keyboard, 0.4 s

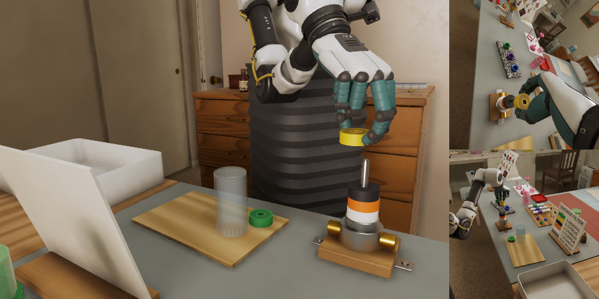R 187 109 456, -1 100 0, 35 0 -94, 32, tips 15 21 124, 24 66 125, 6 70 125, -10 43 56, -22 42 51. Camera 296, -1 27 96, 100 5 0

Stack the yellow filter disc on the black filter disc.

> d6 f11 s8 q3 x15 thumb 0 -5 2 index 0 3 1 middle 0 3 1
